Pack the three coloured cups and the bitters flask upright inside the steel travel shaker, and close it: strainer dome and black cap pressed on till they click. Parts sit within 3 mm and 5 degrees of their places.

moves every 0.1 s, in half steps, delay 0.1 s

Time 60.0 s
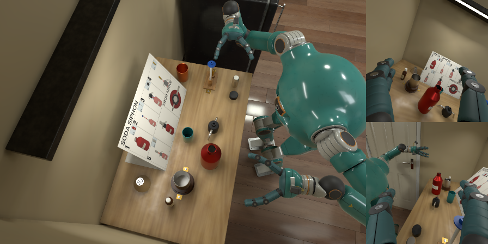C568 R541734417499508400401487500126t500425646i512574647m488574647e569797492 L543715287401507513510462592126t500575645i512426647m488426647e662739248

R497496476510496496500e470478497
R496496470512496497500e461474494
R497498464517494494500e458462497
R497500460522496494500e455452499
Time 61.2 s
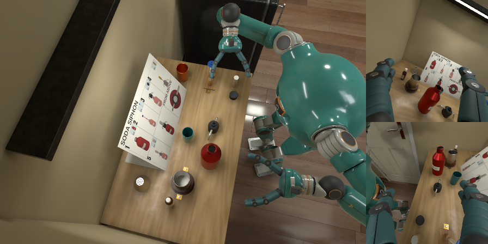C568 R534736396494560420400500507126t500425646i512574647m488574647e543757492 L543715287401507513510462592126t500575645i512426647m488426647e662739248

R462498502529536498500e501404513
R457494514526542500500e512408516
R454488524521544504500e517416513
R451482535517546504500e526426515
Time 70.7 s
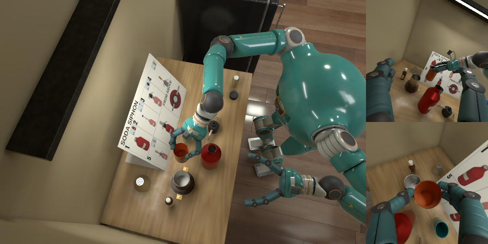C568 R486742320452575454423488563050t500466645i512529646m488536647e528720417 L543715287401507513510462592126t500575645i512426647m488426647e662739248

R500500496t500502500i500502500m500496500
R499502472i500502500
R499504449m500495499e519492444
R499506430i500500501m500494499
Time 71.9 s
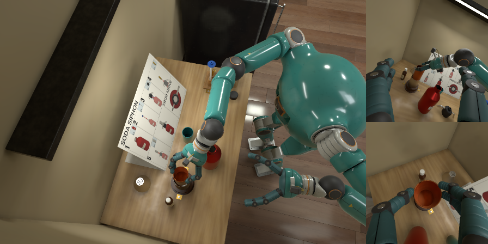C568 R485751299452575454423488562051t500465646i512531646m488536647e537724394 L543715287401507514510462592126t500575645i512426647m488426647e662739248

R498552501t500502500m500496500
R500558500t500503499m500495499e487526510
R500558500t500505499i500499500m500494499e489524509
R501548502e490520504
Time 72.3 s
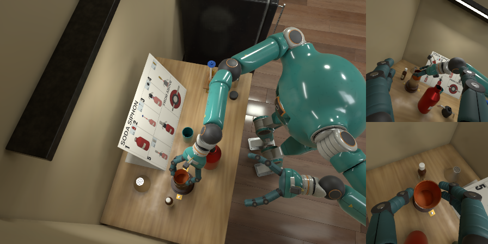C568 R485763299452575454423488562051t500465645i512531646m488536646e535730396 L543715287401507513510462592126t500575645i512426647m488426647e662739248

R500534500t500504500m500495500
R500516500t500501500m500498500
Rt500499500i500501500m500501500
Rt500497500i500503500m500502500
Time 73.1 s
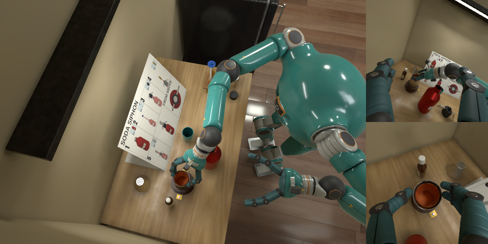C568 R485767299452575454423488562061t500460646i512537646m488540647e534732397 L543715287401507513510462592126t500575645i512426647m488426647e662739248

hold
hold
R504480521502506499500t500499500i500502501m500501500
R507460545502512499500
R503450571502518499500
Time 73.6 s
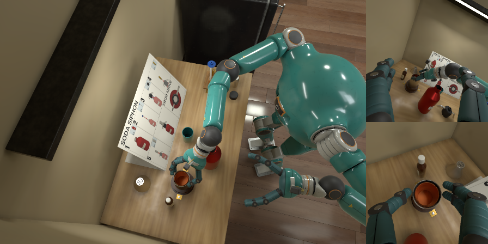C568 R486764302450575456425488565064t500459645i512540646m488540647e532729401 L543715287401507514510462592126t500575645i512426647m488426647e662739248

R502454591501524497500
R499466602501526497500e476468576
R497482605502528496500e482472577
R502498607502532496500
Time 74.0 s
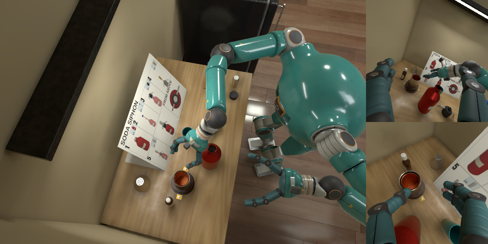C568 R486756322444576466437489577065t500459645i512541647m488540647e527722417 L543715287401507514510462592126t500575645i512426647m488426647e662739248

R509514607504534495500
R522532597504534495500
R533542581502534496500
R532540556502528496500
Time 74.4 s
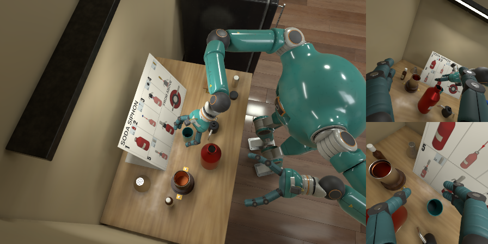C568 R489760344440578481458489590065t500459645i512541647m488540647e525723431 L543715287401507514510462592126t500575645i512426647m488426647e662739248

R523530530503518498500e499502506
R513518513502510499500e501498497
R507508503
R504506502502502499500
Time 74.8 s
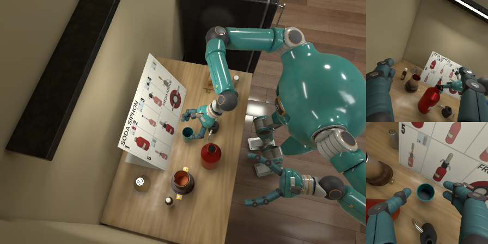C568 R494765351439578489469489595065t500459645i512541647m488540647e525724432 L543715287401507514510462592126t500575645i512426647m488426647e662739248

hold
hold
hold
hold
R492520495t500505500i500495500m500495500
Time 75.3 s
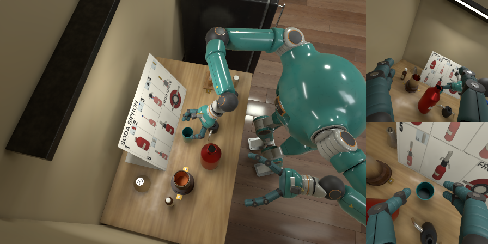C568 R494766351439579490470488595065t500459645i512541647m488540647e525724431 L543715287401507513510462592126t500575645i512426647m488426647e662739248

R485542491499498498500
R487548494
R491540496498500501500t500503500
R497524499t500506499i500495499m500495499
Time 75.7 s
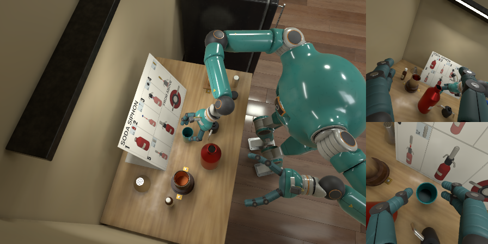C568 R492774350440579489469489594056t500463646i512537647m488536647e523730431 L543715287401507513510462592126t500575645i512426647m488426647e662739248

Rt500501500i500499500m500499500
Rt500499500
Rt500503500i500496500m500497500
Rt500505500i500495500m500495500
Rt500505500i500495500
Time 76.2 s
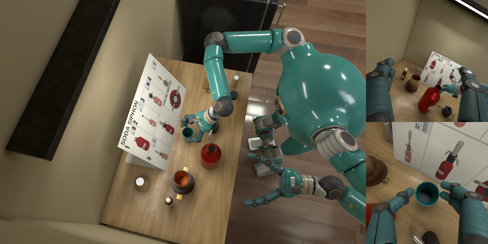C568 R491775350439579489469489595050t500466645i512533647m488533646e523730431 L543715287401507514510462592126t500575645i512426647m488426647e662739248

Rt500501500i500499500m500499500
Rt500504499i500497499m500497499
Rt500507498i500495499m500494499
Rt500508498m500493499
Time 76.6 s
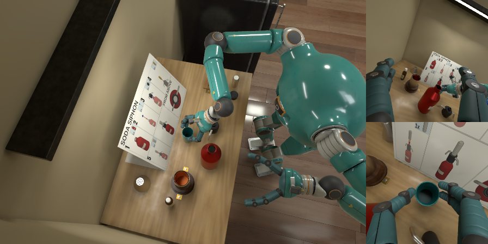C568 R491775350439579489469489595044t500469645i512529646m488532646e523730431 L543715287401507514510462592126t500575645i512426647m488426647e662739248

Rt500509498i500495499m500491499
Rt500508499
Ri500497499m500490498
Rt500506499m500490498
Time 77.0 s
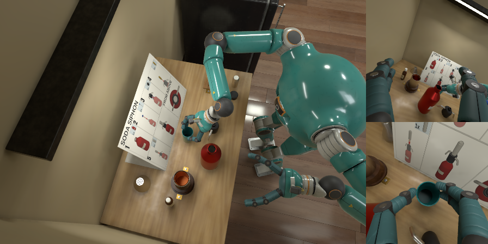C568 R491775350439579489469489595040t500471645i512524645m488533647e523730431 L543715287401507513510462592126t500575645i512426647m488426647e662739248

R498496497500498500500t500504500i500500501m500492499
R487478489500492500500t500503500i500502501m500493499e503482501
R474454481500484500500t500502500i500503501
R461434470500474500500m500495499
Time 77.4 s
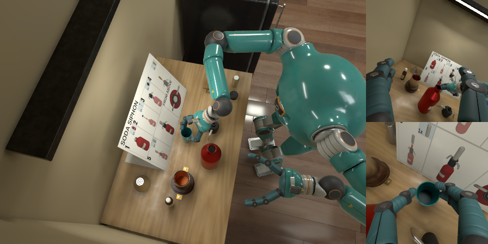C568 R488771347440579486463489592042t500470646i512525646m488532647e524727431 L543715287401507513510462592126t500575645i512426647m488426647e662739248

R452426457500468500500t500502499i500503500
R457424442500466500500t500501499m500496499
R468428428498466501500
R481436420499466503500t500504499i500499500m500494499e518476442
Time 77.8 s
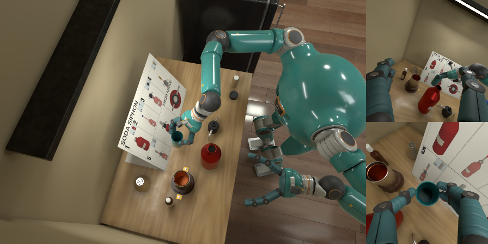C568 R480755335446579471442489581044t500469645i512527646m488532647e526723424 L543715287401507513510462592126t500575645i512426647m488426647e662739248

R496442413501464502500t500506499i500498500m500494499
R509452408499464503500
R516466403498464501500m500493499
R521480405500464500500
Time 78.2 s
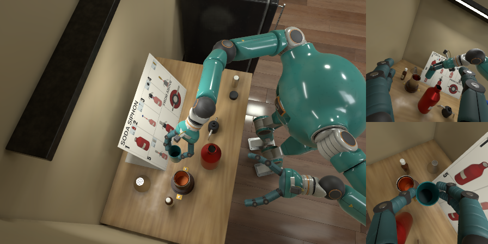C568 R481744314455579458422489562042t500470645i512526646m488532647e532720406 L543715287401507513510462592126t500575645i512426647m488426647e662739248

R525492410499466503500
R519506435499474503500
R510514463499484503500
R504512483500492500500
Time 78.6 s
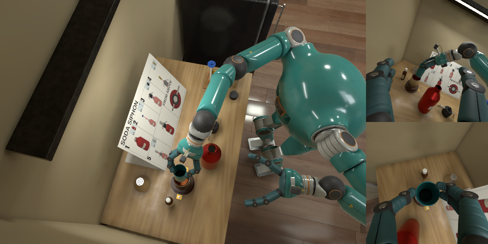C568 R485745300464579450412488545042t500470645i512526646m488532647e540721392 L543715287401507513510462592126t500575645i512426647m488426647e662739248

R502506492500496500500
hold
hold
hold
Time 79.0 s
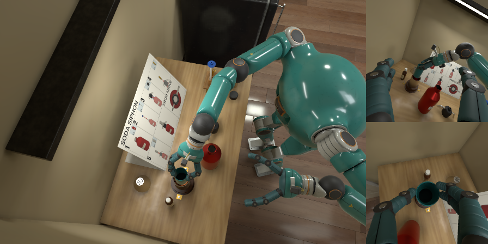C568 R486746298465579449411488544042t500470645i512526646m488532647e541721391 L543715287401507514510462592126t500575645i512426647m488426647e662739248

Rt500504499
hold
hold
R498512504
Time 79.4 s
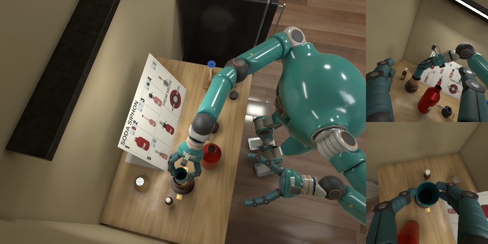C568 R485746298465579449411488544042t500470645i512526646m488532647e540721391 L543715287401507513510462592126t500575645i512426647m488426647e662739248

R496522505498500501500
R498526504
R501526502t500505499
R502534499e490516511
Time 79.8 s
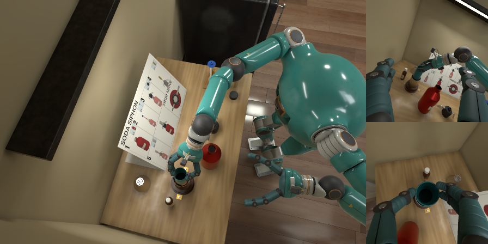C568 R485751299464578449411488544042t500469645i512526646m488532647e537725394 L543715287401507514510462592126t500575645i512426647m488426647e662739248

R500546500e487516513
R498556501
R500558500
R500548500
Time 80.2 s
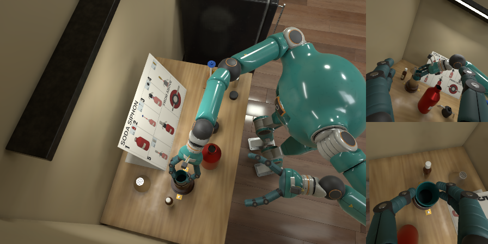C568 R485763299464578449411488544042t500470645i512526646m488532647e534730397 L543715287401507513510462592126t500575645i512426647m488426647e662739248

R500532500t500504499m500495499
R500516500t500501500m500498500
Rt500499500i500501500m500501500
Rt500498500i500503500m500502500
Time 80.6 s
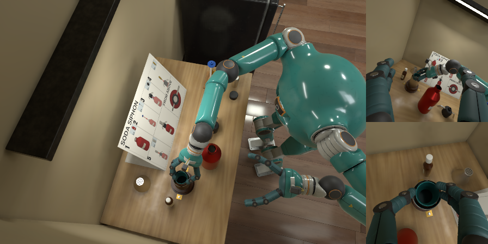C568 R485767299464578449411488544043t500469645i512526646m488532647e534733398 L543715287401507513510462592126t500575645i512426647m488426647e662739248

Rt500496500i500504500m500503500
Rt500496500i500505500m500504500
Ri500507500m500502500
Rt500498500
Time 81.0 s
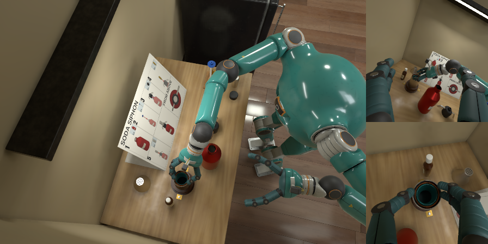C568 R485767299464578449411488544051t500465645i512531646m488536647e534733398 L543715287401507514510462592126t500575645i512426647m488426647e662739248

hold
Ri500502501
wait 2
R492478514500502500500t500498500i500502500m500501500
R484454531
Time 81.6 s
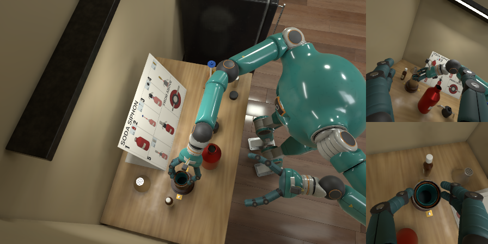C568 R485767299464578449411488544054t500464645i512535647m488536647e533732398 L543715287401507513510462592126t500575645i512426647m488426647e662739248

R483440553500504500500
R487442574500504500500
R492448590498506501500e467474591
R499462597500506500500e473480601
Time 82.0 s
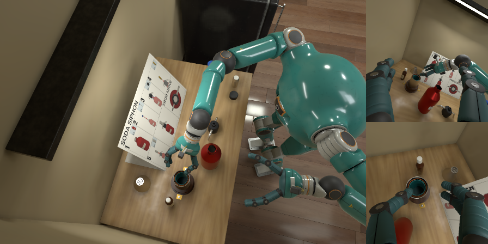C568 R482754313462578450412488547057t500463645i512537647m488536647e528726413 L543715287401507514510462592126t500575645i512426647m488426647e662739248

R504474603500506500500e478484605
R505482605500504500500
R505488605500506500500
R507492604500506500500
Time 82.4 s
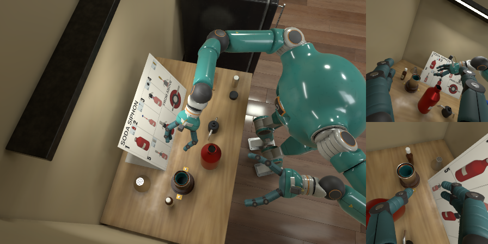C568 R482749335459577451415487551057t500462645i512537647m488536647e524724436 L543715287401507514510462592126t500575645i512426647m488426647e662739248

R508494605500506500500
R507494606500506500500e513498602
R505496605500506500500
R504498603500508500500
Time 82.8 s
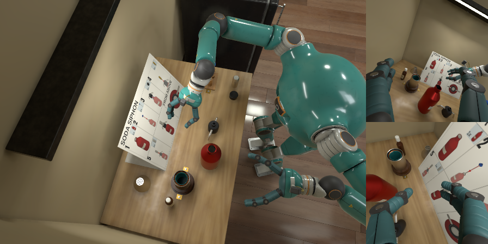C568 R484747359456576452418487555057t500462645i512537647m488536647e527725459 L543715287401507514510462592126t500575645i512426647m488426647e662739248

R503500604500508500500
R501498605500508500500
R501498605500508500500e545500589
R498498604500508500500e550496582
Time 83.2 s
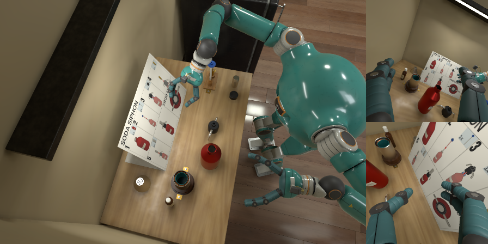C568 R485747382453576455421487560057t500462645i512537647m488536647e535726479 L543715287401507514510462592126t500575645i512426647m488426647e662739248

R493500603500508500500e554498577
R488500603500508500500
R481502603498508501500
R475506600498508501500
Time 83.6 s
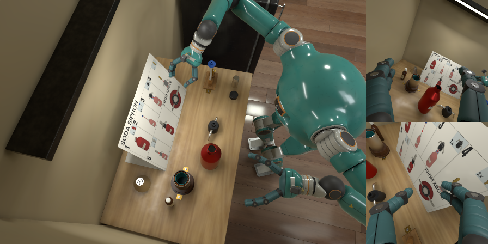C568 R483746405449575457425487565057t500462645i512537647m488536647e548726495 L543715287401507514510462592126t500575645i512426647m488426647e662739248

R465512596501510502500
R455518591501510502500
R444528581498510501500
R437538569498510501500
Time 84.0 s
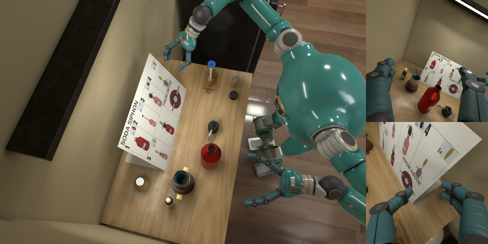C568 R475750426446574461430486570057t500462645i512537647m488536647e556727502 L543715287401507514510462592126t500575645i512426647m488426647e662739248

R436554553499510503500e499512503
R442564536499510503500
R460554520499508503500
R479540508500506500500
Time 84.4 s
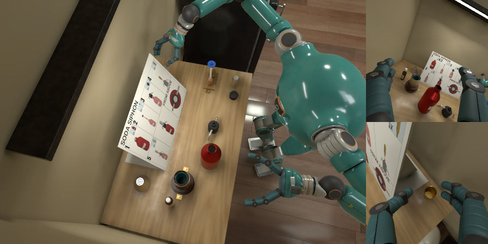C568 R462762437442573464435486575057t500462645i512537647m488536647e555731502 L543715287401507514510462592126t500575645i512426647m488426647e662739248

R490522504
R497512502
R498504501
R500502500
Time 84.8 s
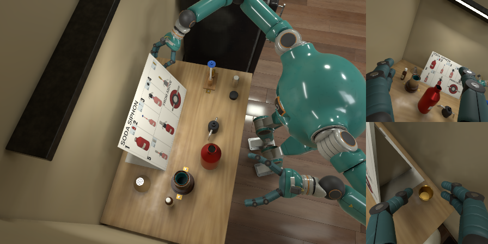C568 R460766438442573465437486576057t500462645i512537647m488536647e554732502 L543715287401507514510462592126t500575645i512426647m488426647e662739248

hold
hold
hold
R495522496499500503500t500505500i500495500m500495500
R490544492
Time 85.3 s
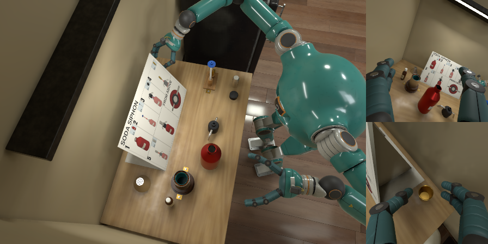C568 R460766438441573465437486576057t500463645i512537647m488536647e554733502 L543715287401507513510462592126t500575645i512426647m488426647e662739248

R490550492t500505500i500495500m500495500
R494540494
R498522497t500506499i500495499m500495499
R499506498t500501500i500499500m500499500
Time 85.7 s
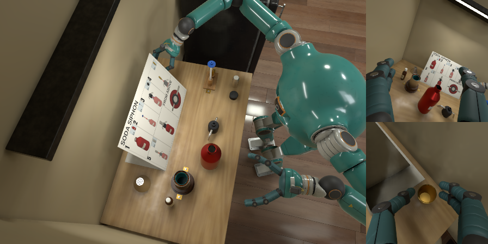C568 R458776436441572465437485576047t500468645i512532647m488531647e553736501 L543715287401507513510462592126t500575645i512426647m488426647e662739248

hold
Rt500503500i500497500m500496500
Rt500504500i500495500m500495500
Rm500495500
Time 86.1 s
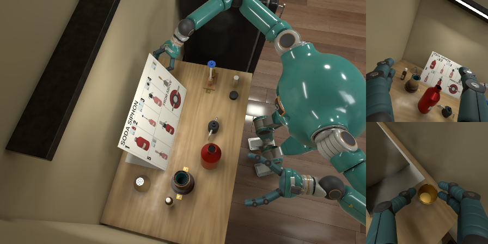C568 R458777436441572465437485576040t500471645i512528647m488528647e553736501 L543715287401507513510462592126t500575645i512426647m488426647e662739248

Rt500501500i500499500m500499500
Rt500503499i500498499m500497499
Rt500507498i500496499m500494498
Rt500508498i500495499m500493498
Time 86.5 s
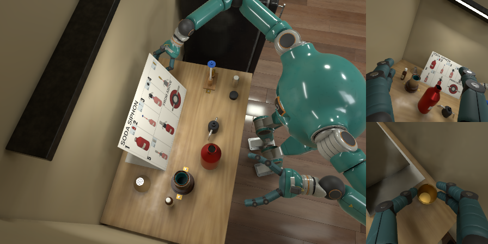C568 R458777436441572465437485576036t500473645i512525646m488527647e553736501 L543715287401507513510462592126t500575645i512426647m488426647e662739248

Rt500508498i500495499m500492498
hold
Rm500491498
Rt500507499i500498500m500490498
R503496501i500499500m500492499
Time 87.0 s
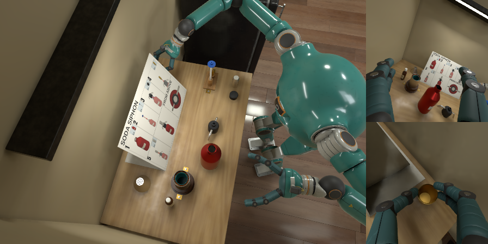C568 R458777436441572465437485576032t500475645i512520645m488527647e553736501 L543715287401507513510462592126t500575645i512426647m488426647e662739248

R515476502500494500500t500506499
R530452503500486500500t500505499i500501501
R549434500501478502500t500503499i500502500m500493498
R563426496500474500500t500502500i500503501
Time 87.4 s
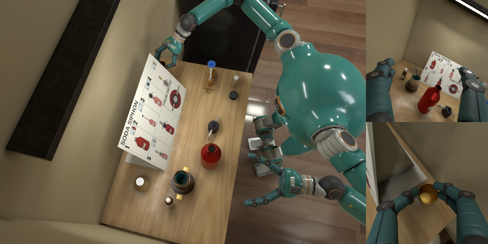C568 R465767436444572459430485570032t500475645i512521646m488528647e557732504 L543715287401507514510462592126t500575645i512426647m488426647e662739248

R572424487500474500500t500501500m500494499
R572428477500474500500m500494499
R570432464502476499500t500503499m500494499
R563434450502478499500e502480496
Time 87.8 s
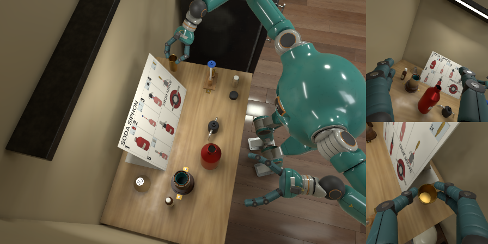C568 R480751431453572450418484555034t500473646i512523646m488527647e564726507 L543715287401507514510462592126t500575645i512426647m488426647e662739248

R548442433500480500500
R534446418500480500500
R517454410499480498500t500504499
R504462404500482500500t500505499i500499500m500493499
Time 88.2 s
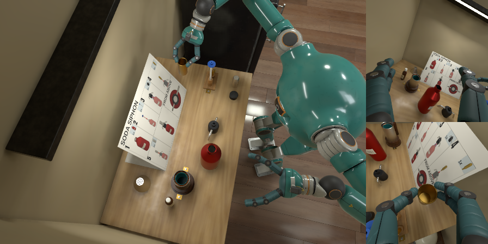C568 R489739414461573443411485542034t500474645i512523646m488527647e555725500 L543715287401507513510462592126t500575645i512426647m488426647e662739248

R494470398500484500500
R487474395500486500500e430494424
R484482397500488500500e440488422
R484484397498488501500t500503499i500501500m500495498
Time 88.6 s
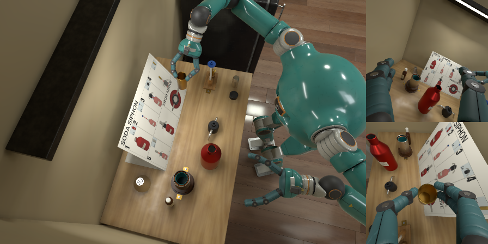C568 R486734391468573440406485532033t500474645i512522646m488527647e539724484 L543715287401507513510462592126t500575645i512426647m488426647e662739248

R483488396498490501500
R483492396500490500500t500502500i500502500m500496499
R485496395501492502500i500501500m500494499
R486500393499494503500t500505499i500499500m500493499
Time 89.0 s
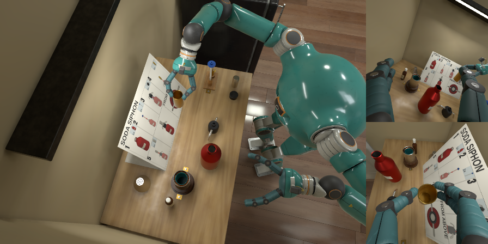C568 R483732367472573438404485524035t500473646i512523646m488527647e529723463 L543715287401507513510462592126t500575645i512426647m488426647e662739248

R491502393498494501500e480488409
R495504395
R499506395498498501500m500494499
R502512396t500504499i500501500m500495499
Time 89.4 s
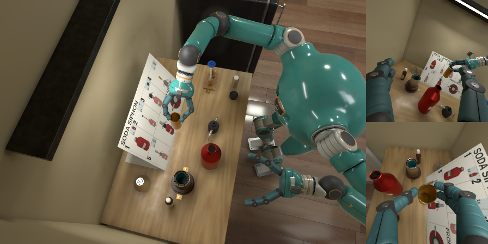C568 R481733344475573436403485521034t500474646i512522646m488527647e525721443 L543715287401507513510462592126t500575645i512426647m488426647e662739248

R505514394t500503499
R508518394t500502499m500495499
R512522397i500501500
R514526400500502500500t500503499e523498411
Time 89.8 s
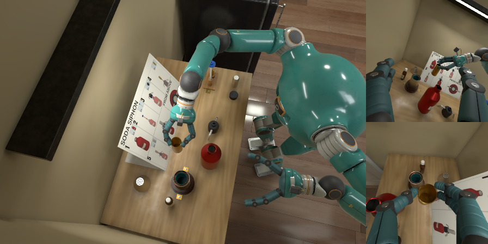C568 R483737320475573436403485521035t500473645i512523646m488527647e527722421 L543715287401507513510462592126t500575645i512426647m488426647e662739248

R514534405501504502500t500505499i500499500m500493499
R517536412499506503500t500506499i500498500m500493498
R512534439
R507526465498504501500
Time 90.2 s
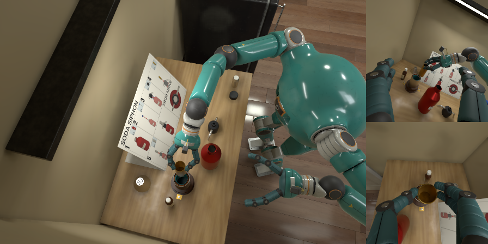C568 R486745302472573437404484523033t500474645i512522646m488527647e532723404 L543715287401507513510462592126t500575645i512426647m488426647e662739248

R504516483t500504499m500494499
R503508493t500503499i500501500
R502504496i500502500m500495499
Rt500502500
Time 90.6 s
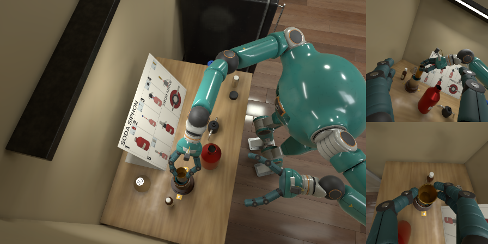C568 R486747300471572437405484525034t500474645i512522646m488527647e533724402 L543715287401507513510462592126t500575645i512426647m488426647e662739248

R500500500
Rt500503499m500494498
Rt500504499
Rm500495499
